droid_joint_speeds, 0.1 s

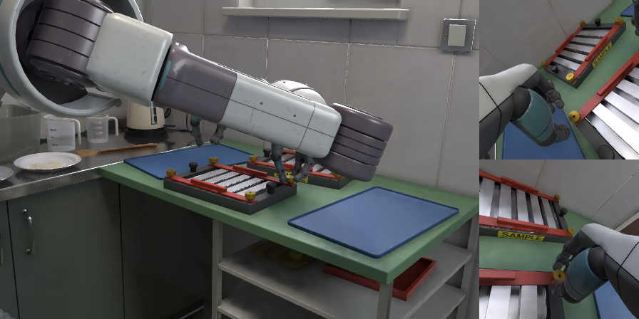R joints 92 38 -78 109 32 -91 88, 746 -99 57, 1 0 -100, 94 -35 1, 17, tips 22 38 153, 30 77 154, 5 75 153. L joints 90 58 -70 118 48 -68 51, 707 199 110, -1 -1 -100, -98 19 0, 35, tips 21 -30 154, 30 -85 154, 5 -86 154. Torso joints 435. Base. Camera -315 -945 477, 69 67 -27, 71 -71 2

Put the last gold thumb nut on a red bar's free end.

[0.00, 0.00, 0.00, 0.01, 0.00, -0.01, 0.01, 0.98, 0.000, 0.000, 0.000, 0.000, 0.000, 0.000, 0.000, 0.000, 0.000, -0.08, -0.10, -0.04, -0.05, -0.17, -0.05, 0.14, 0.71, 0.000, 0.000, 0.000, 0.000, 0.000, 0.000, 0.000, 0.000, 0.000, 0.000, 0.000, 0.000, 0.00]
